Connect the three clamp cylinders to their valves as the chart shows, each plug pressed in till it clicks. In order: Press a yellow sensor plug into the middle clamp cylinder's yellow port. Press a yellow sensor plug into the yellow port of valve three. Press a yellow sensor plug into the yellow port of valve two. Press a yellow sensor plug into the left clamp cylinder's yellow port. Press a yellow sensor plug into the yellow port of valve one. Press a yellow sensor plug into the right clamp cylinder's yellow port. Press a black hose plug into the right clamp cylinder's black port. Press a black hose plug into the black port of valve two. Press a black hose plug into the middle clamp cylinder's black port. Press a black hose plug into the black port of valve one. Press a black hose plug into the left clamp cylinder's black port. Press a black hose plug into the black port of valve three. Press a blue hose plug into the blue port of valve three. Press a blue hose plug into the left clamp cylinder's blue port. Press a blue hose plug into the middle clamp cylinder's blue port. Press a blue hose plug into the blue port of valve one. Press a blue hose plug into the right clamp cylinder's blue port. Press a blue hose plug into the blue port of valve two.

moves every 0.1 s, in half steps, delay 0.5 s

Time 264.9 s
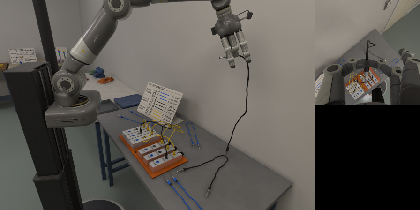C523 R592527463543590502486509401000t500486658i530595676m500509661r470595676e465481458

hold
hold
hold
hold
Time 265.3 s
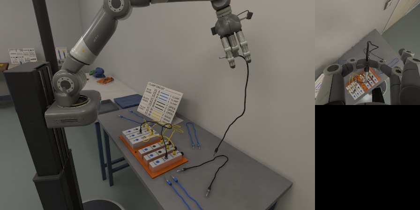C523 R592527463543590502486509401000t500486658i530595676m500509661r470595676e465481458

hold
hold
hold
hold
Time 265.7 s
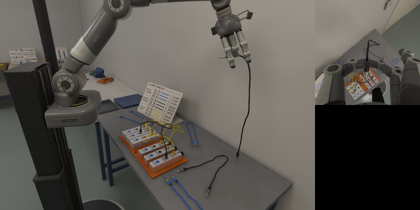C523 R592527463543590502486509401000t500486658i530595676m500509661r470595676e465481458

hold
hold
hold
hold
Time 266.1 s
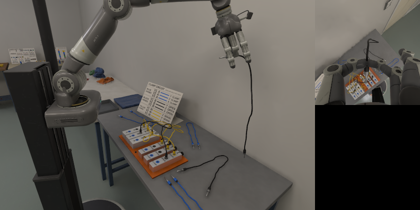C523 R592527463543590502486509401000t500486658i530595676m500509661r470595676e465481458

hold
hold
hold
hold
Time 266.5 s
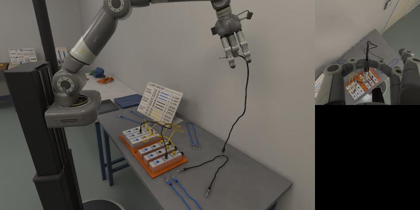C523 R592527463543590502486509401000t500486658i530595676m500509661r470595676e465481458

hold
hold
hold
hold
